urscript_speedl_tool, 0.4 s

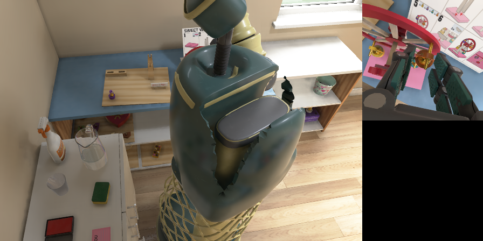R 209 966 1362, -21 86 47, 91 0 41, 34. Base. Camera 1230, 2 76 65, 100 -3 0

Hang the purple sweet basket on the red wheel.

speedl(in_tool([0.042, -0.076, -0.085, 0.07, -0.07, -0.14]), a=5)
rq_move(178)
set_base([0.000, 0.000, 0.000])
